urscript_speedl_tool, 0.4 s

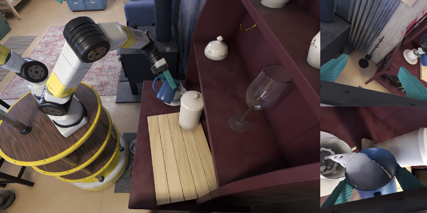R 37 606 554, 47 65 -61, 27 -75 -60, 79. L -533 323 943, 76 64 11, 32 -22 -92, 110. Camera 751, -3 82 58, 100 3 0

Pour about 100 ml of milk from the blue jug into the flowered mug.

speedl(in_tool([0.005, 0.004, -0.004, -0.10, -0.10, -0.13]), a=5) # right
rq_move(94) # right
speedl(in_tool([0.000, 0.000, 0.000, 0.00, 0.00, 0.00]), a=5) # left
rq_move(0) # left
